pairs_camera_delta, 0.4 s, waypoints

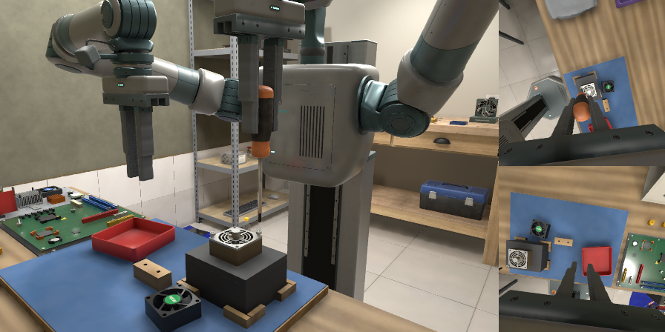R -195 10 645, 0 97 23, -77 -15 62, 25. L 16 -61 519, -1 97 23, -74 15 -65, 29. Base. Camera 340, 0 -97 -23

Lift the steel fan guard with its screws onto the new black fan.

R: position x=+99 y=+24 z=-59 rotation rx=-0.1 ry=-24.4 rz=-5.8 | L: position x=+81 y=+4 z=-89 rotation rx=-0.2 ry=+11.6 rz=+2.5 grip=-29
